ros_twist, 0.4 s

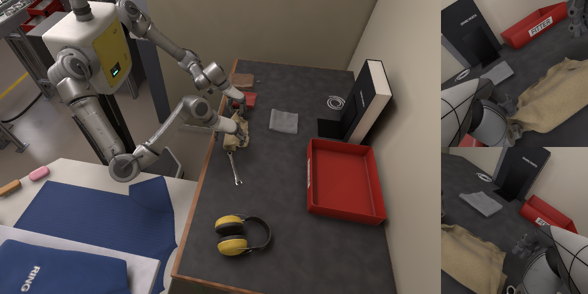R 657 -192 998, 3 10 -99, 100 7 3, 89, tips 10 -2 134, 25 103 136, 6 103 136, -11 104 132. L 657 14 942, 3 -10 -99, -100 7 -3, 0, tips 18 -47 131, 24 -63 135, 6 -62 134, -11 -59 131. Base. Camera 761 -887 1820, -12 61 -78, 98 19 -1

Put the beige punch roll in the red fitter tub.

right_twist: {linear: {x: 0.000, y: 0.000, z: 0.000}, angular: {x: 0.00, y: 0.00, z: 0.00}}
right_gripper: {position: 0.089}
right_thumb: {thumb_x: 0.000, thumb_y: 0.000, thumb_z: 0.000}
right_index: {index_x: 0.000, index_y: 0.000, index_z: 0.000}
right_middle: {middle_x: 0.000, middle_y: 0.000, middle_z: 0.000}
right_ring: {ring_x: 0.000, ring_y: 0.000, ring_z: 0.000}
left_twist: {linear: {x: -0.001, y: 0.015, z: 0.012}, angular: {x: -0.03, y: 0.01, z: 0.00}}
left_gripper: {position: 0.000}
left_thumb: {thumb_x: 0.000, thumb_y: 0.000, thumb_z: 0.000}
left_index: {index_x: 0.000, index_y: 0.000, index_z: 0.000}
left_middle: {middle_x: 0.000, middle_y: 0.000, middle_z: 0.000}
left_ring: {ring_x: 0.000, ring_y: 0.000, ring_z: 0.000}
cmd_vel: {linear: {x: 0.000, y: 0.000}, angular: {z: 0.000}}
